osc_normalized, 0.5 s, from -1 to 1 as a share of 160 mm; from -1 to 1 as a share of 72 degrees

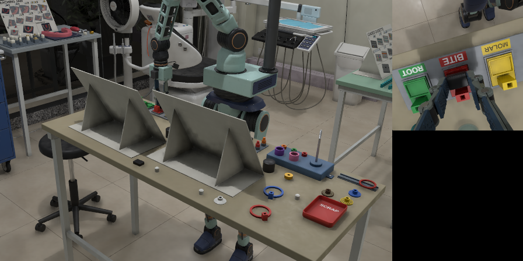R 234 -245 914, -1 1 -100, 3 100 1, 35. Base. Camera 1662 1149 1676, -70 -58 -41, -64 76 3

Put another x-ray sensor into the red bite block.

[0.002, 0.000, -0.068, -0.004, -0.005, -0.005, 0.64, 0.000, 0.000, 0.000]
